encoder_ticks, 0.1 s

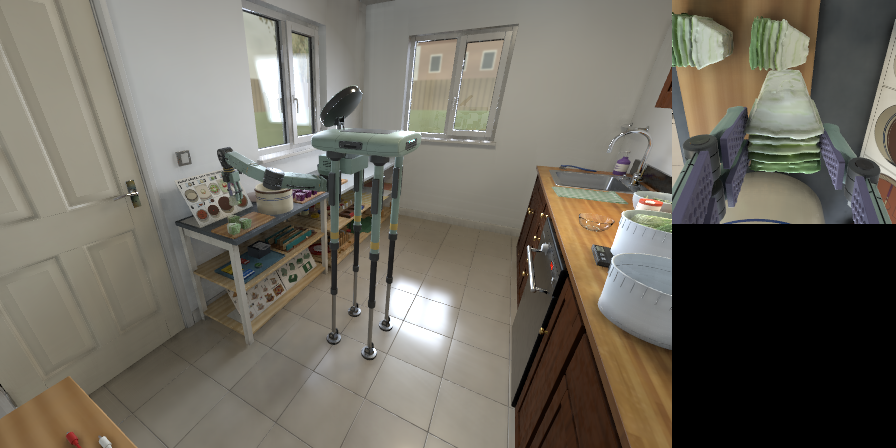R joints -78 103 78 83 74 102 77, 688 297 952, 1 -8 -100, 100 7 0, 52. Torso joints 604. Base. Camera -628 1330 1467, 47 -78 -41, -86 -52 -1
1165,3219,2938,2995,2885,3204,2922,52,604,0,0,2048

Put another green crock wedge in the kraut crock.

1183,3244,2910,3053,2843,3214,2837,40,604,0,0,2048
